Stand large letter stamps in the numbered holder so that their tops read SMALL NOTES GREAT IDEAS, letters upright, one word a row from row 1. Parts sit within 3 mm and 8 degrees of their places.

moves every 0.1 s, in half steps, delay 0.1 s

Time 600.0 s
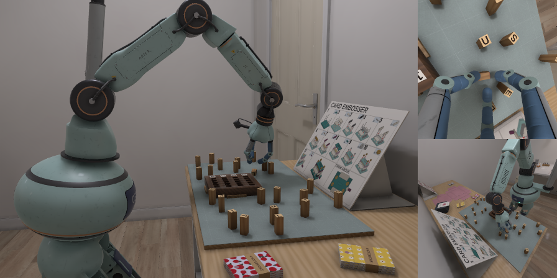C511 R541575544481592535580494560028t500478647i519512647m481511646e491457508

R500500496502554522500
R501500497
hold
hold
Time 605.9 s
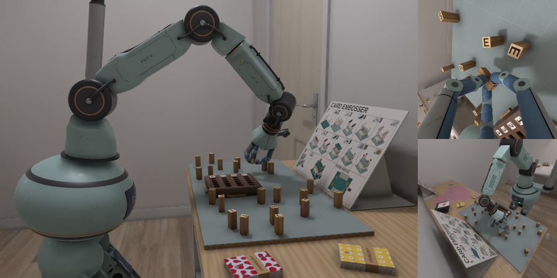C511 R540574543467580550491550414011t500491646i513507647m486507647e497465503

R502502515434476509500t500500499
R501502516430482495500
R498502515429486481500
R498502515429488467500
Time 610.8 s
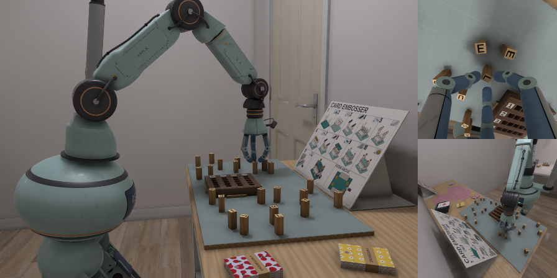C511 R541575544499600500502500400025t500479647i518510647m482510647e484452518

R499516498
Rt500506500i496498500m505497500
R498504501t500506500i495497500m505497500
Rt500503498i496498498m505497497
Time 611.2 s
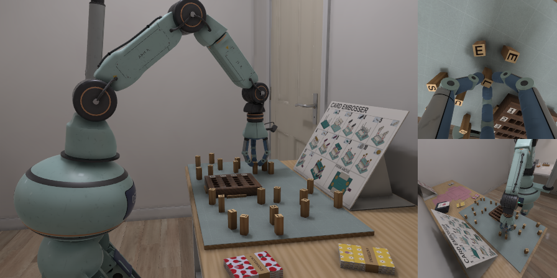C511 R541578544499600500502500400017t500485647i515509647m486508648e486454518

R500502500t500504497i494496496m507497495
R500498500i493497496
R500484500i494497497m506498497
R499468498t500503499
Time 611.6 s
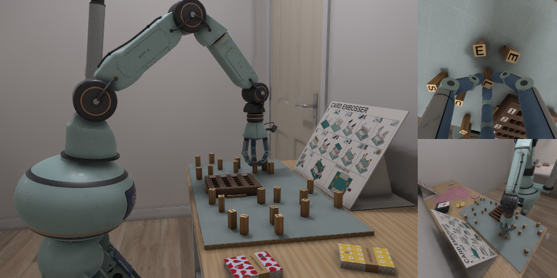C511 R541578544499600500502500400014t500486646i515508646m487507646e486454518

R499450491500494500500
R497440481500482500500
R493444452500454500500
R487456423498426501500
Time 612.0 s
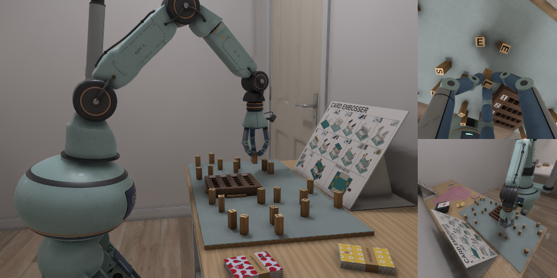C511 R541567541499600500512501401015t500486646i515508646m486507646e481448515

R482474398498406501500
R481488384500392500500
R479498381500388500500i493498497
R479506381498386501500
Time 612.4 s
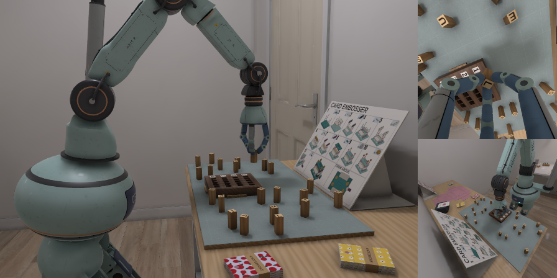C511 R537562518499600500576501435015t500486646i515508646m486508646e475441505

R482518393498396501500
R483528406500410500500
R488532436500438500500
R494530468498468501500
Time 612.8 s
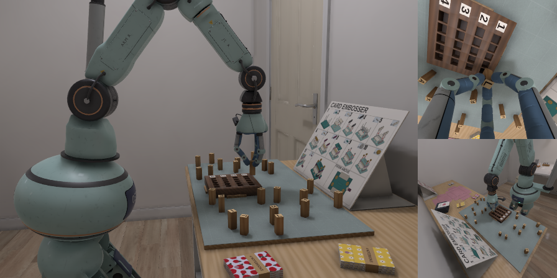C511 R532566496499600501600501501015t500486646i514508646m486508646e474438496

R500522488497486499500
R501514497
Rt500502499m507499497
hold
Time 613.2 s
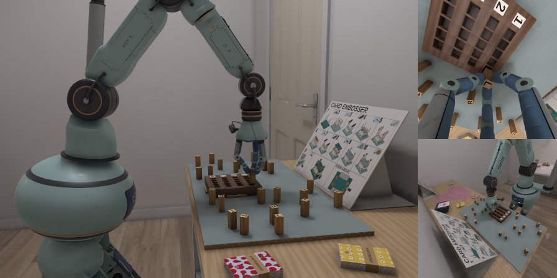C511 R532570493499600500599501511015t500486646i514508646m486508646e477440494

hold
R498502501500502500500
R498504501502506499500
R497506499502508496500
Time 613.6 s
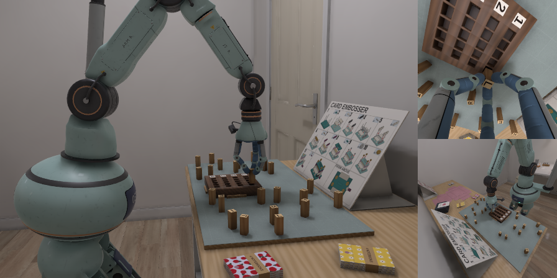C511 R531571493499600500600501510015t500486646i514508646m486508646e477440494

R497508499
R500510500
R501512502
R500510500
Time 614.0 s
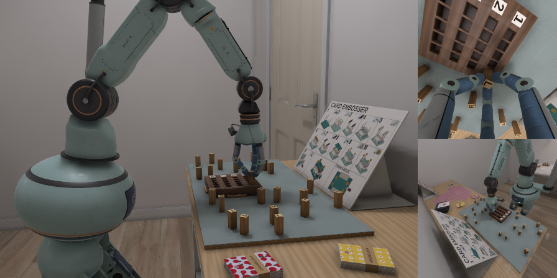C511 R531573493501600501600499507015t500486646i514508646m486508646e477441494

R500510500
R500510500
R500512500
R500508500
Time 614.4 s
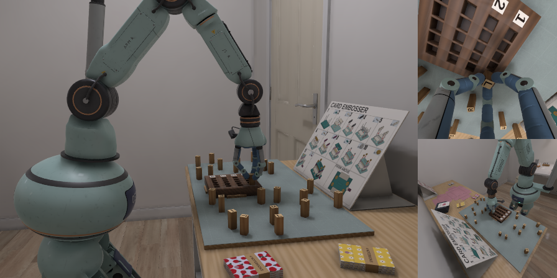C511 R531575493501600501600499507015t500486646i514508646m486508646e479442494

R500504500
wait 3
Rt500501500i496499499m503499499
Rt500499500i499500500m501500500
R500492500t500498500i502501500m498501500
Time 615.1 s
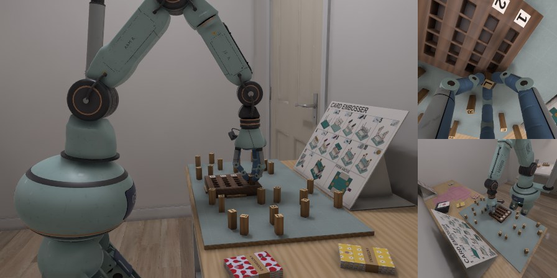C511 R531576493501600501600499507015t500486646i514508646m486508646e479443494

R501484497t500496500i504502500m496502500
R502476492
R503474479500498500500t500496500i502501500m498501500
R506480446i500500499
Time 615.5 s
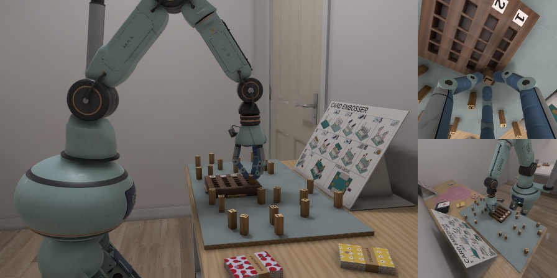C511 R531572493501600501600499507022t500483646i518510647m483510647e477441494

R511490413501496502500t500498500i499500500
R514496387499494503500
R515498370498492501500
R515500363498492501500
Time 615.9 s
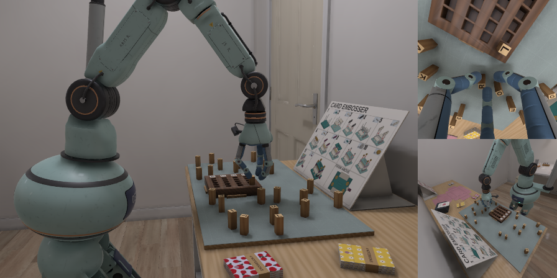C511 R533570475500600501599500510024t500480646i518510647m483510647e477441486

R514500365498494501500
R516500364498494501500
R516500369497494499500
R515504379497494499500
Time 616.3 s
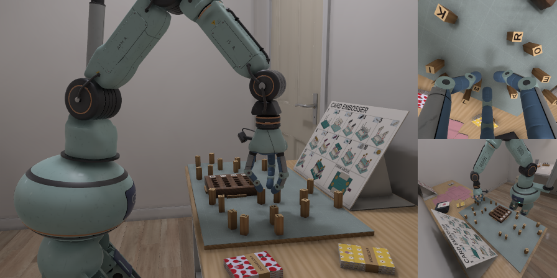C511 R536569445500600502599500516024t500480646i517510647m483510647e480446472

R512508400498494501500
R509512435
R504510469497498499500
R501504490
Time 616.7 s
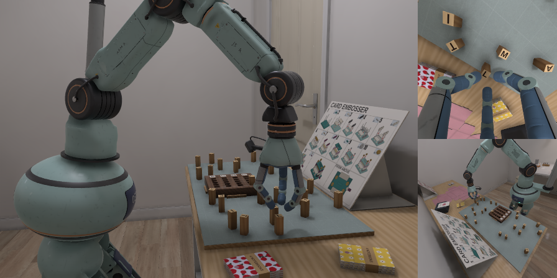C511 R539571424499600502598501519024t500480646i517510647m483510647e483454461

R501502497
hold
R500500500
hold
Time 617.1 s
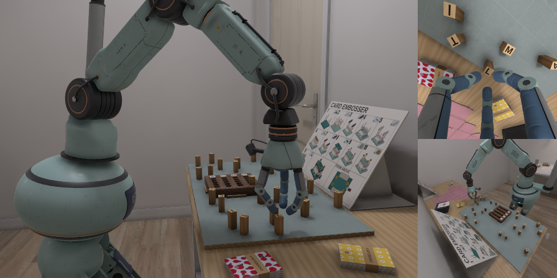C511 R539572422499600501598500520024t500480646i517510647m483510647e483455460

R499502506500502500500
R496504509500504500500
R496506509500504500500
R496506509500504500500
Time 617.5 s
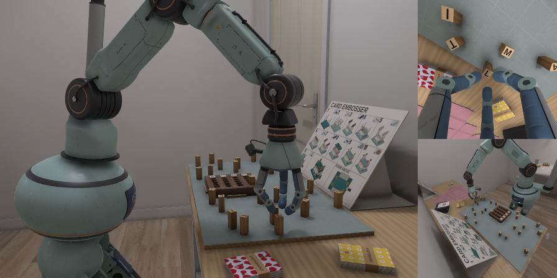C511 R538572423499600500598501518024t500480646i517510647m483510647e483454461

R500514507
R499520503500502500500
R500522500
R500520500t500504500i495497500m505498500
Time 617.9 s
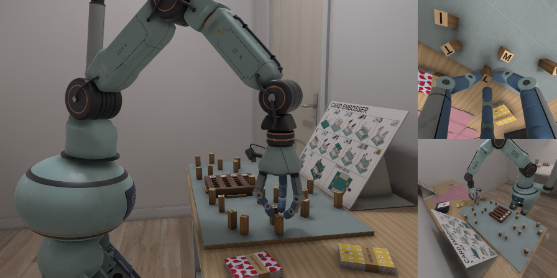C511 R538575424499600500599501516024t500480646i517510647m483510647e484455461

R500512500
R500506500t500504500m505497500
Rt500505500i499499499m501499499
Rt500502499i495497498m504497498
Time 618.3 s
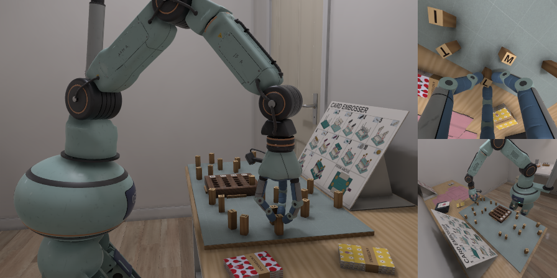C511 R538578424499600500599501516017t500483647i514508647m486508647e485457460

Rt500503498i493496496m507496496
R500498500
R500486500i494497497m506497497
R501468502
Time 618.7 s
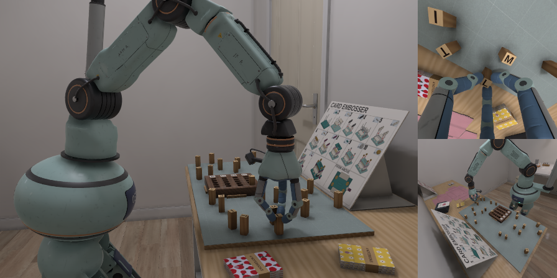C511 R538577424499600500599501516016t500484646i513507646m486507646e485457460

R500450507500504500500
R497440521500512500500
R495444548500530500500
R493458578500550500500
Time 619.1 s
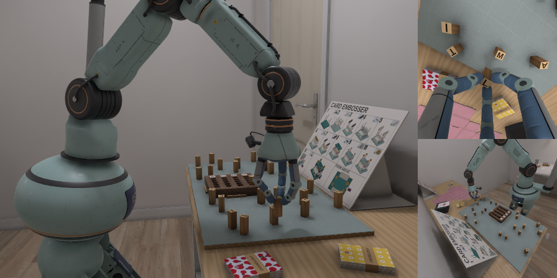C511 R538566428500600500600500509016t500484646i513507646m486507646e481451463

R489476602501564502500
R487488615501572502500
R486496620500576500500
R488498619502576499500
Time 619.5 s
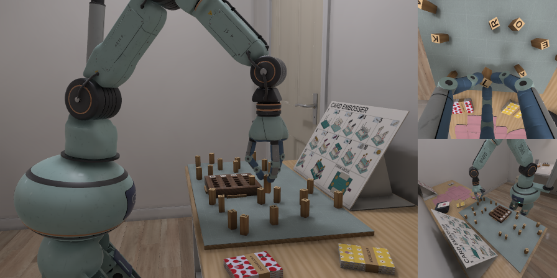C511 R536562451499600500592501460016t500484646i513507646m486507646e476442475

R488500623503578501500
R486500623503580501500
R488500619500576500500
R487500617500574500500
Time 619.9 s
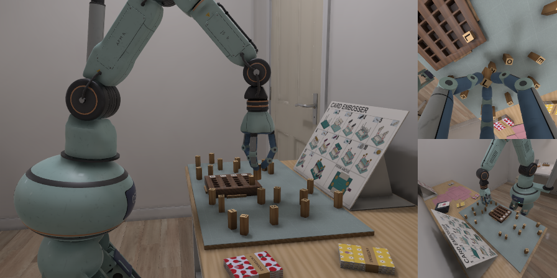C511 R533561477499600500554500416016t500484646i513507646m486507646e473438487

R489500599503564501500
R492502574503550501500
R496508545502530499500
R499516517502512499500
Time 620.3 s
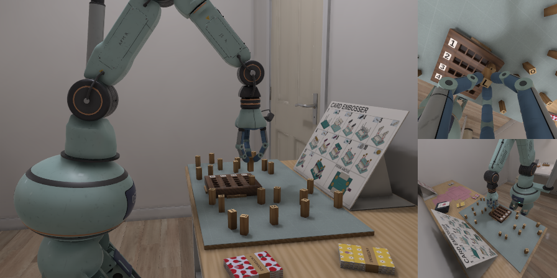C511 R531562497499600500514500401016t500484646i513507646m486507646e471436495

R500528504t500504498i495498498m506499497
R500538500
R500532500
R500520500
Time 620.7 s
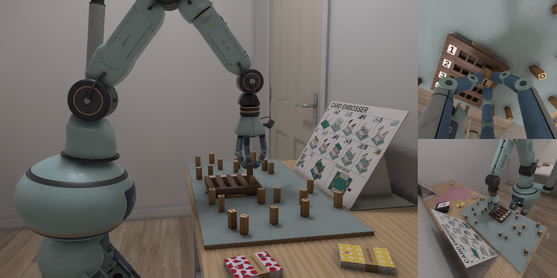C511 R531568498499600500511500401016t500484646i514508647m486508646e474439496

R499510498
hold
hold
hold
R500500500499502498500
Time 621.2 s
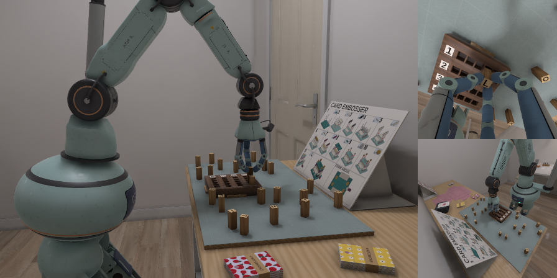C511 R531570498499600500511501401016t500484646i514508647m486508646e476440496

R500502500498506497500
R500506500498506497500
R500508500t500503499i493498497m506497498
R500510500499500498500
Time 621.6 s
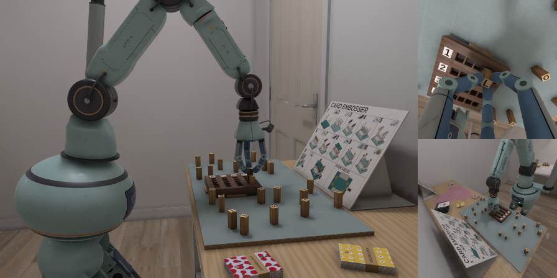C511 R531571498501600499508499400016t500484646i514508647m486508646e476440496

R502510499
R500510500
R500512500
R500512500
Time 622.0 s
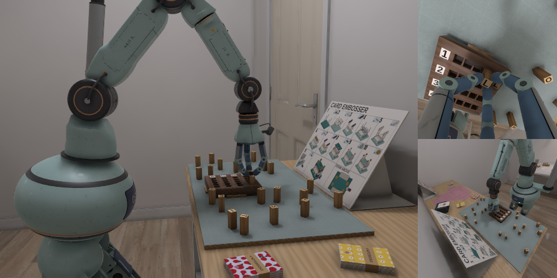C511 R531573498502600499508499400016t500484646i513508647m486508647e477441497

R500510500
R500508500
hold
hold
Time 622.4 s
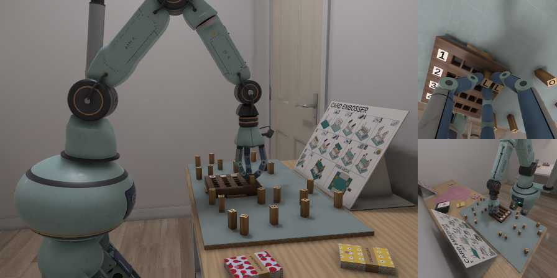C511 R531575498502600499508499400016t500484646i514508647m486508647e479442497

hold
R500502500t500502500i497499499m503499499
R500500500t500501500i499500500m501500500
R500492500t500498500i502501500m498501500
R500484500t500496500i503502500m497502500
